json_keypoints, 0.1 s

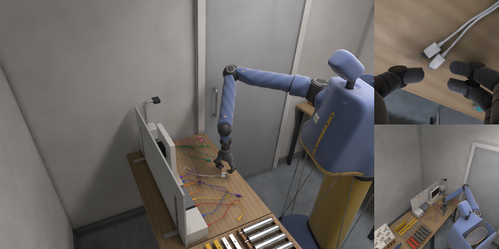R 645 -180 41, -3 -3 -100, 68 -73 0, 35, tips 0 -30 159, 15 28 160, -15 28 160. Base. Camera 974 1208 1389, -4 -83 -56, -100 7 -3
{"arm": {"points": [648.4, -177.1, 161.1, 625.8, -159.8, 41.2, 663.5, -200.5, 41.1], "thumb": [0.0, -30.0, 158.5], "index": [15.2, 27.9, 160.2], "middle": [-15.2, 28.0, 160.2]}, "base": [0.0, 0.0, 0.000]}

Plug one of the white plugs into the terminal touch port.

{"arm": {"points": [648.1, -178.5, 133.5, 626.1, -161.3, 13.6, 663.9, -202.1, 13.7], "thumb": [0.0, -30.1, 158.4], "index": [15.2, 28.1, 160.1], "middle": [-15.2, 28.1, 160.1]}, "base": [0.2, 0.0, 0.000]}
